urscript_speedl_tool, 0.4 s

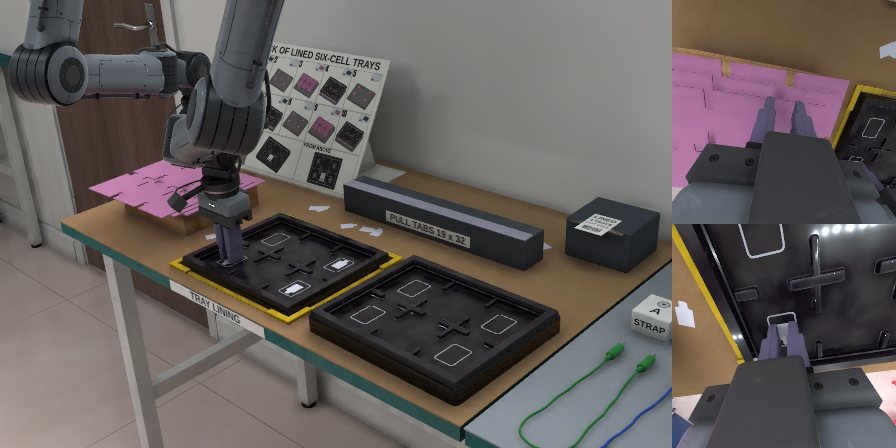R -240 716 1424, 1 100 1, 70 0 -71, 12. L -284 631 1683, 14 98 15, 71 0 -70, 24. Base. Camera 732, -3 42 90, 100 7 0

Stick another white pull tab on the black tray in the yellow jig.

speedl(in_tool([0.001, 0.000, 0.014, 0.00, -0.02, 0.00]), a=5) # right
rq_move(221) # right
speedl(in_tool([0.000, 0.000, 0.000, 0.00, 0.00, 0.00]), a=5) # left
rq_move(189) # left
set_base([0.000, 0.000, 0.000])
